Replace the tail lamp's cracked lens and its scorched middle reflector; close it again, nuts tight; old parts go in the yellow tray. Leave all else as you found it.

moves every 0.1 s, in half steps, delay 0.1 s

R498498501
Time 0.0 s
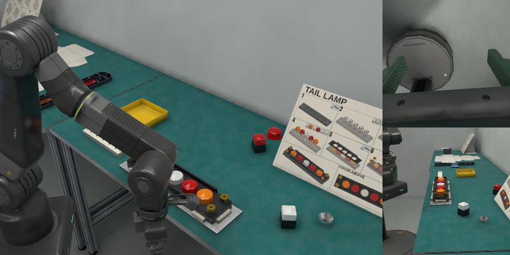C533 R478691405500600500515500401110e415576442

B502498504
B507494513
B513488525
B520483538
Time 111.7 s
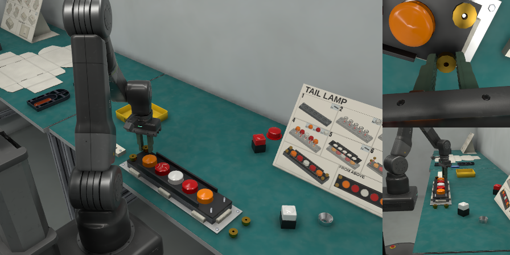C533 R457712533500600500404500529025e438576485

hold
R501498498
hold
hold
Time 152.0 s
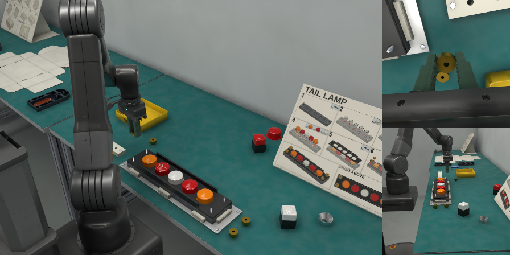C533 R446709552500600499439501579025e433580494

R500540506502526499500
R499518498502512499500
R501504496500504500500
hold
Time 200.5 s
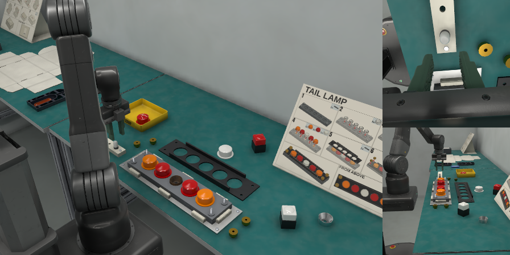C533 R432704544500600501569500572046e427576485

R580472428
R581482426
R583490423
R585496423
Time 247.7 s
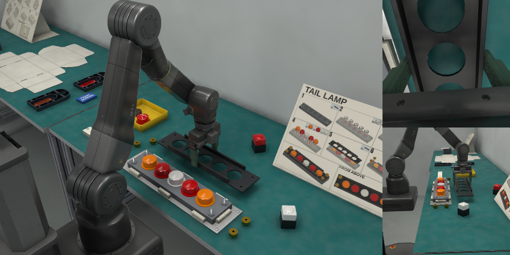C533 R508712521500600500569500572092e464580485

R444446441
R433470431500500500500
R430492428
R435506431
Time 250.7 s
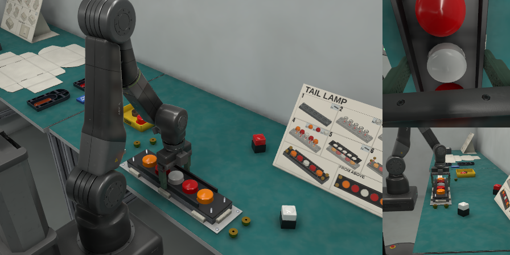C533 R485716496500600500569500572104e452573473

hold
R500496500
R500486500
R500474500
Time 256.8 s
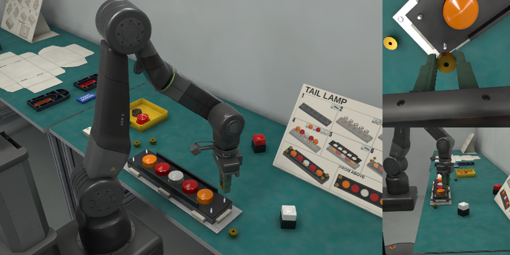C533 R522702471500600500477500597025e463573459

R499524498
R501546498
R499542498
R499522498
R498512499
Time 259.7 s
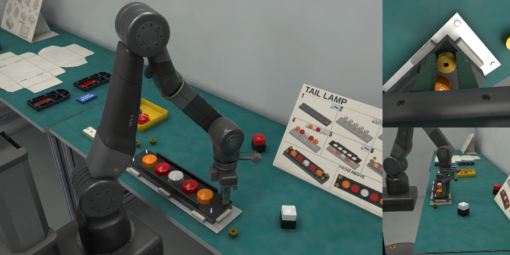C533 R523713470500600500503500400025e473577464

R499504502500614500500
R499504502502614499500
R499504502502614499500
R499502502500614500500
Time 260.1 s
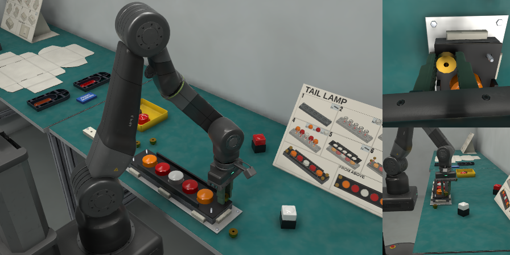C533 R523713470500600500428500431025e473577464

R498502501500614500500
R498502501502614499500
R498504501500614500500
R498504501500612500500
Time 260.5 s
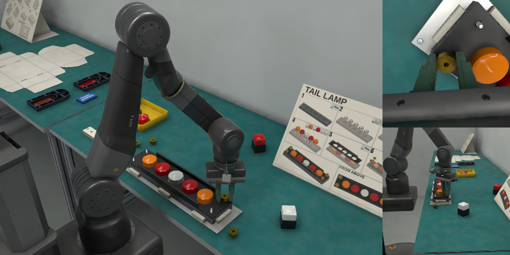C533 R523713470500600500400500507025e473577464

R498502501500612500500
R498504501500606500510
R498504501500568500507
R498504501500526500500
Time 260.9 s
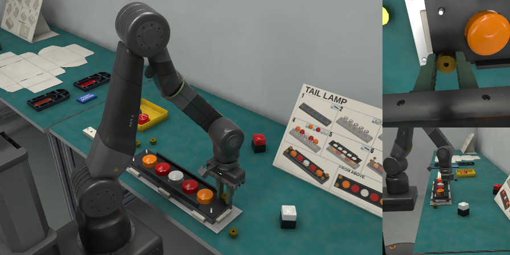C533 R523713470500600500433500574025e473577464

hold
R500502500500494500500
R500498500500454500500
R498498501500412500500
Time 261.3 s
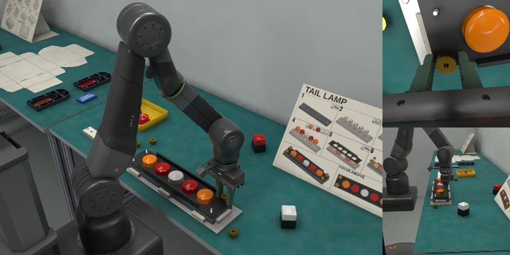C533 R523714470500600500427500568032e473577464

R498498501500392500500
R498498501502388499500
R498498499502388499500
R498498499500388500500
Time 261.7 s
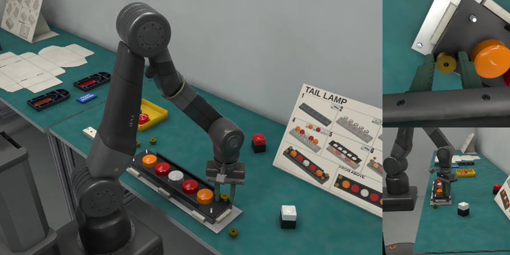C533 R523714470500600500400500504032e473577464

R500498500500386500500
R500500500500386500500
R498500499500388500500
R498498501499388498500
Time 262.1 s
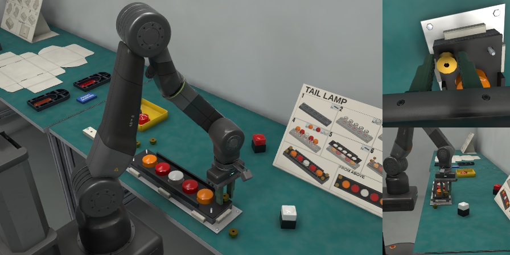C533 R523713470500600500430500428032e473577464

R498498501499388498500
R498500501500388500500
R500500500500388500500
R500498500500388500500
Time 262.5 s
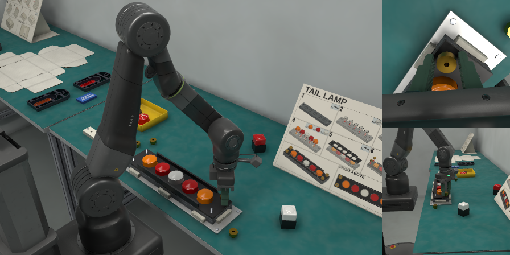C533 R523713470500600500506500400032e473577464

R498498499500388500500
R498498499500388500500
R498498501500388500500
R498498501500386500500
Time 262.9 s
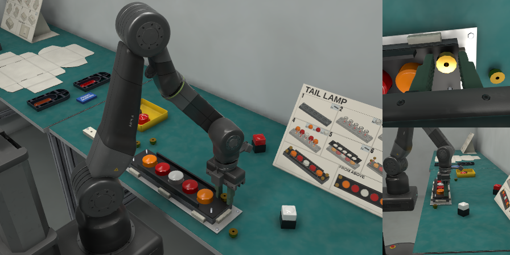C533 R523713470500600500578500437032e473577464

R498500501500386500500
R499500498499388498500
R500498500499388498500
R498498501500388500500
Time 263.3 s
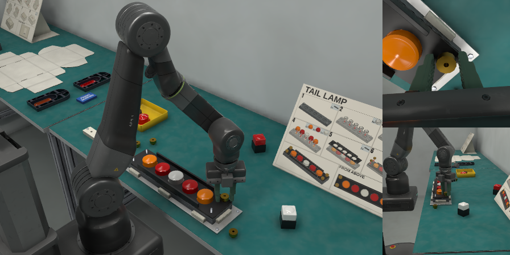C533 R523713470500600500599500516032e473577464

R498498501500388500500
R498500499500396500500
R498500499500434500500
R500500500500476500500
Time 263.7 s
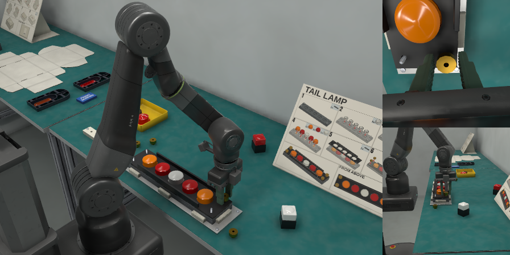C533 R522713470500600500559500580032e473576464

R500498500
R498498501500500500468
hold
hold
hold
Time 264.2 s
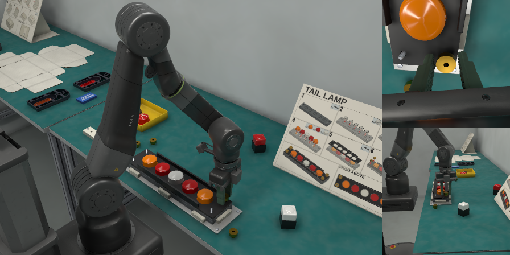C533 R522713470500600500556500583032e473576464

hold
hold
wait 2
R500500500500546500500
R500500500500592500500
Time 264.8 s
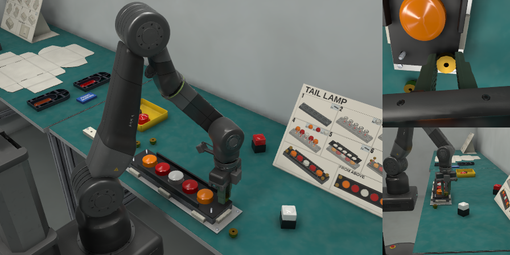C533 R522713470499600500566501575024e473577464

R499500498500612500500
R499500498500612500500
R498500499500612500500
R498500499500612500500
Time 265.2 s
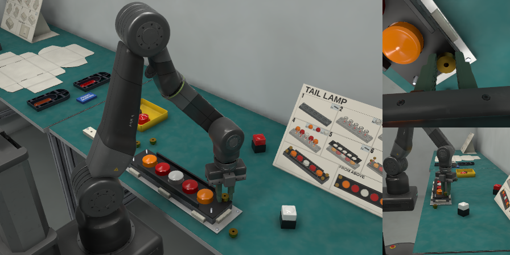C533 R523713470500600500599500513024e473577464

R498500499500612500500
R498500499500614500500
R498500499500614500500
R498500499500612500500
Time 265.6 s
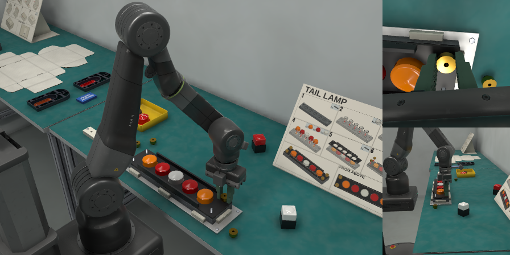C533 R523713470500600500576500435024e473576464

R498500499500612500500
R496500499500612500500
R496500499501612502500
R496500501501612502500
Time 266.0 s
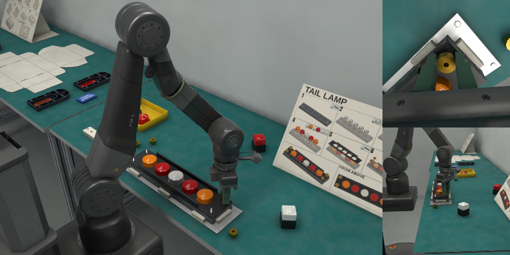C533 R523713470500600500503500400024e472576464

R498500501500612500500
R498500501500614500500
R498500501500614500500
R498500501500612500500
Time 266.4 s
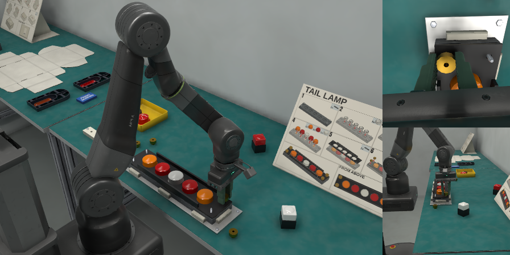C533 R523713470500600500428500431024e473577464

R499500502500612500500
R499500502500612500500
R499500502502612499500
R498500501502612499500
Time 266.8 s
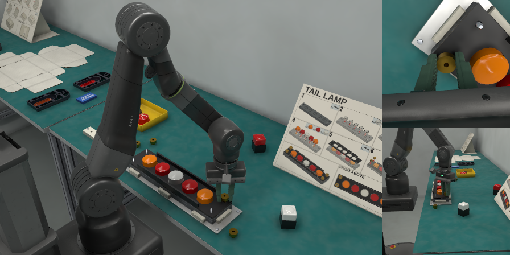C533 R522713470500600500401500517024e473577464

R498500501500614500500
R499500502500606500510
R499500502500566500509
R500500500502524499500
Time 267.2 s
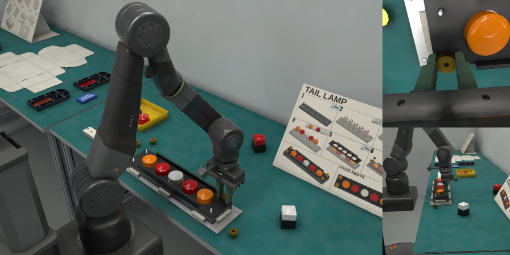C533 R522713470500600500434500575024e473577464

R500500500
R498498501500492500500
R498498501500454500500
R500498500500412500500
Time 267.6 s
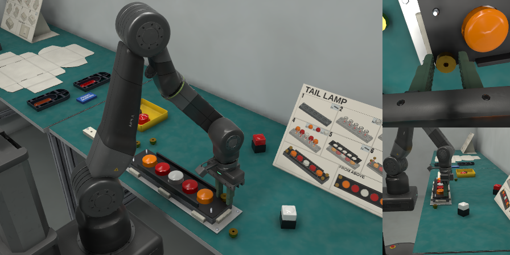C533 R522713470500600500427500568033e473577464

R499500498500392500500
R498500499500388500500
R498500501500386500500
R498498501499386498500
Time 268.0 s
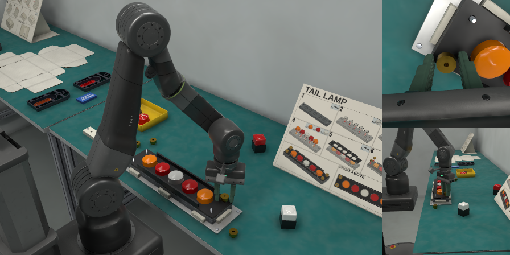C533 R522713470500600500400500504033e473577464

R498498501500388500500
R498500501500388500500
R500500500500388500500
R499500498500388500500
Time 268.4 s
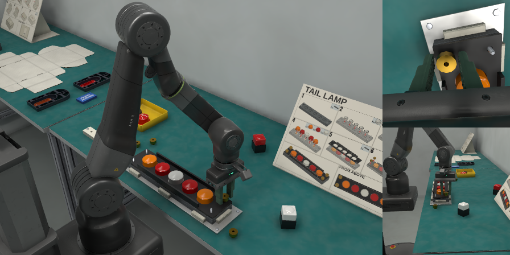C533 R522713470500600500430500428033e473577464

R498498499500388500500
R498498501500388500500
R498498501500388500500
R500500500500388500500
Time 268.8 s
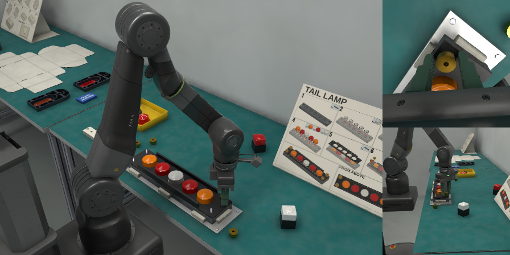C533 R522713470500600500506500400033e473577464

R500500500500388500500
R498500501500388500500
R498500499500386500500
R498498499500386500500
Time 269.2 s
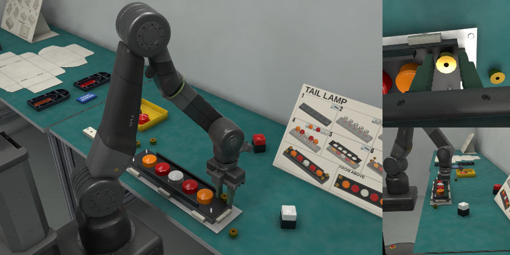C533 R522713470500600500578500438033e473577464

R498498501500388500500
R498498501500388500500
R500500500500388500500
R500500500501388498500
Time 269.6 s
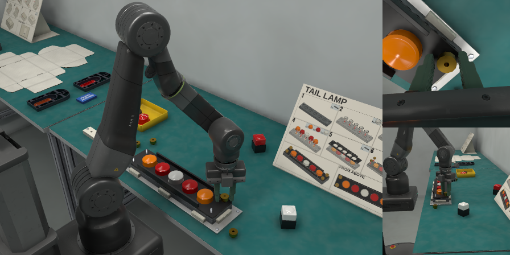C533 R522713470499600500599501516033e473577464

R500500500502388499500
R498498499500396500500
R498498499500434500500
R498500501499474498500
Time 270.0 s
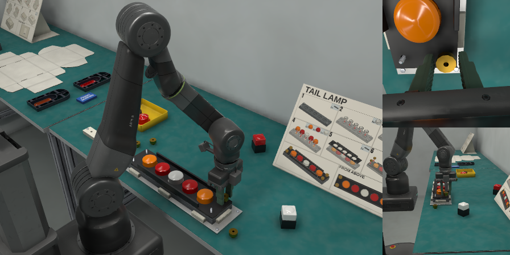C533 R523713470500600500560500580033e473577464

hold
R498500501500500500468
hold
hold
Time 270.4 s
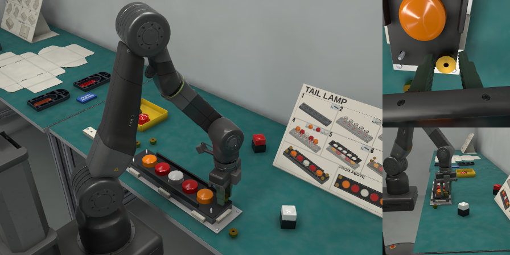C533 R522713470500600500555500583033e473577464

hold
hold
hold
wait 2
R499498498500548500500
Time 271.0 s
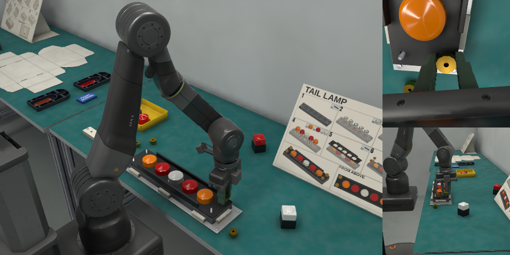C533 R522713470500600500555500583025e473577464

R499498498500594500500
R500498500500612500500
R498498501500612500500
R498498501500612500500
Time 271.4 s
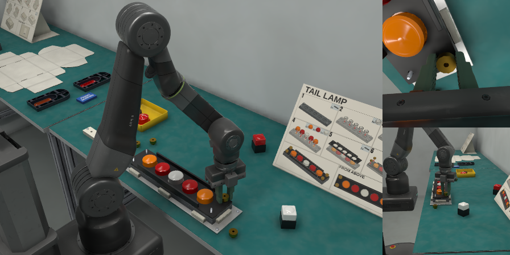C533 R523713470500600500597500523025e473577464

R498498499500612500500
R498498499500612500500
R498498501500612500500
R498498501500612500500
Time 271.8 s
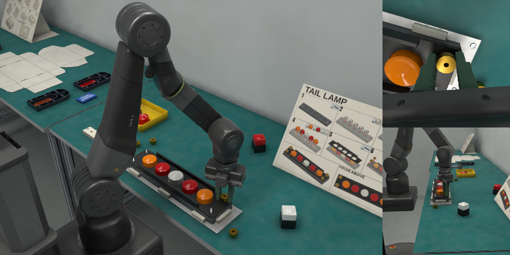C533 R523713470500600500588500452025e473577464

R498498501500614500500
R498498501500614500500
R498498501500612500500
R498498501500612500500
